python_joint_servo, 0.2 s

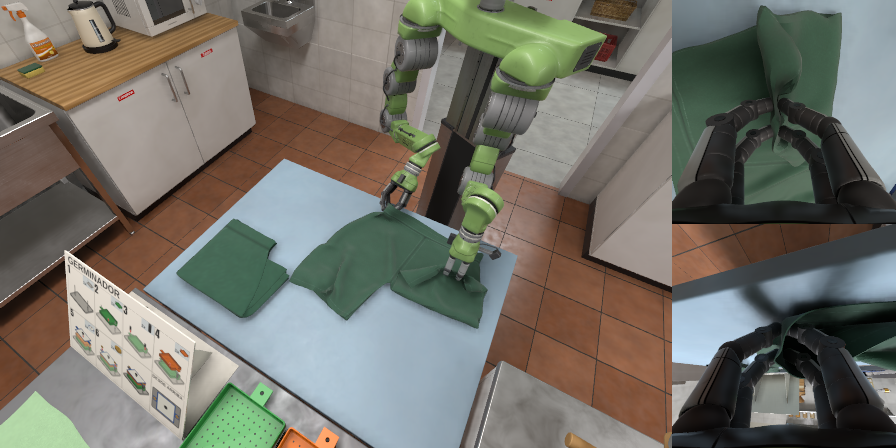R joints -74 -32 19 125 111 106 109, 298 46 852, 65 18 -74, -27 96 0, 0, tips 18 -8 148, 18 6 148, -18 6 148, -18 -9 148. L joints 39 -37 51 113 116 153 -74, 311 385 894, 17 14 -98, 85 48 22, 1, tips 18 0 146, 18 -17 146, -18 -17 146, -18 0 145. Torso joints 685. Base. Camera 881 665 1764, -32 -55 -77, -87 50 1
right.servo_j([-1.296, -0.558, 0.335, 2.180, 1.945, 1.851, 1.896])
right.gripper.move(0.000)
right.move_thumb(0.018, -0.008, 0.148)
right.move_index(0.018, 0.006, 0.148)
right.move_middle(-0.018, 0.006, 0.148)
right.move_ring(-0.018, -0.009, 0.148)
left.servo_j([0.682, -0.641, 0.896, 1.968, 2.023, 2.667, -1.286])
left.gripper.move(0.001)
left.move_thumb(0.018, 0.000, 0.146)
left.move_index(0.018, -0.017, 0.146)
left.move_middle(-0.018, -0.017, 0.146)
left.move_ring(-0.018, 0.000, 0.145)
torso.move(0.685)
base.move(0.000, 0.000, 0.000)

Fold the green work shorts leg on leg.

right.move_thumb(0.018, 0.025, 0.126)
right.move_index(0.018, -0.038, 0.114)
right.move_middle(-0.018, -0.038, 0.114)
right.move_ring(-0.018, 0.035, 0.115)
left.servo_j([0.687, -0.710, 1.078, 1.785, 1.908, 2.793, -1.404])
left.gripper.move(0.000)
left.move_thumb(0.018, -0.027, 0.128)
left.move_index(0.018, 0.020, 0.125)
left.move_middle(-0.018, 0.022, 0.124)
left.move_ring(-0.018, -0.035, 0.119)
